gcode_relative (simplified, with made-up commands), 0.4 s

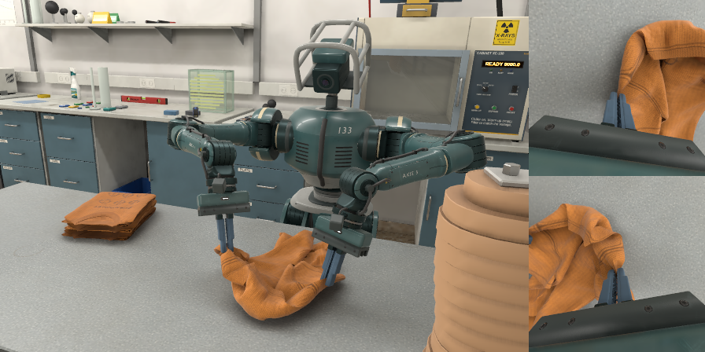R 595 -114 890, 31 22 -92, 58 -82 0, 4. L 585 112 854, 25 -19 -95, -38 -92 8, 2. Base. Camera 1321 219 1302, -90 -31 -29, -33 94 2

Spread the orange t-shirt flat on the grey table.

T1 G91 G1 X0.0 Y0.0 Z0.0 A0.0 B0.0 C0.0 S0.0
T2 G91 G1 X1.1 Y7.0 Z20.4 A3.3 B-1.9 C-5.9 S3.7
